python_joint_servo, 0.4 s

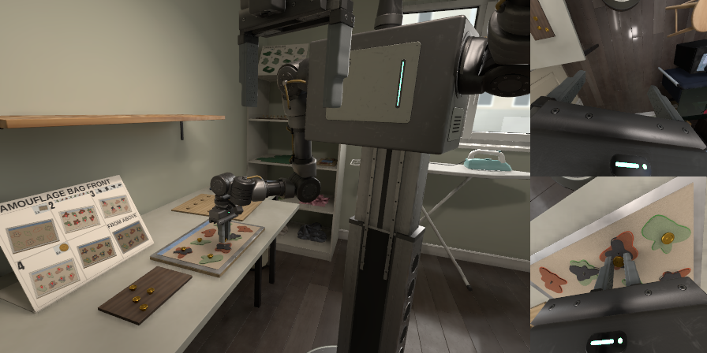R joints -17 0 28 113 46 -101 6, 215 -452 60, 0 0 -100, 98 20 0, 19. L joints 125 8 -112 84 -78 36 162, 551 99 540, 0 0 -100, 0 100 0, 110. Torso joints 879. Base. Camera 803 311 524, -70 -67 -23, -70 72 2
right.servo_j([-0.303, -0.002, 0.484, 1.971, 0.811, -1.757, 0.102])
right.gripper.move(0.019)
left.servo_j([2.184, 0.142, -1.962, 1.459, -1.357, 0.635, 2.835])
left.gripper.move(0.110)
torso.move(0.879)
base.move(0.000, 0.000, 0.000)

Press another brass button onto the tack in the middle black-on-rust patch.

right.servo_j([-0.269, -0.044, 0.529, 1.916, 0.817, -1.701, 0.036])
right.gripper.move(0.000)
